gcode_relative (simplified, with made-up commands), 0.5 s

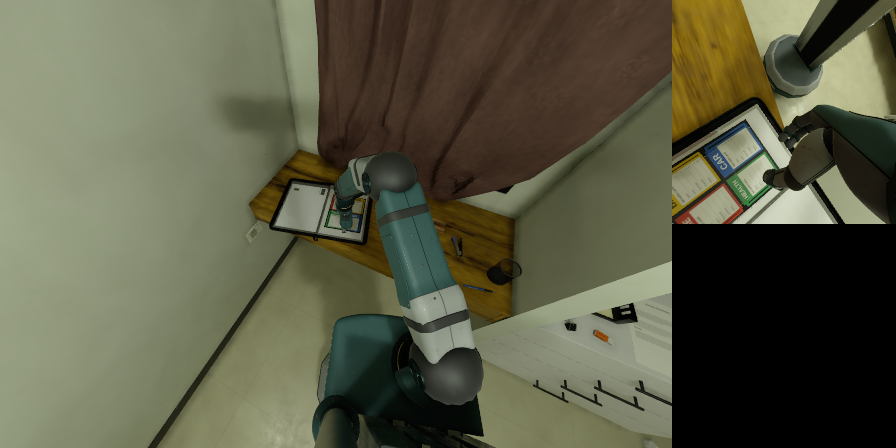R 592 223 936, 62 13 -78, -76 -14 -63, 47, tips 15 16 124, 21 78 125, 4 78 125. Base. Camera 11 183 1734, 56 8 -82, 14 -99 0

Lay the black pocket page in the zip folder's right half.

M2
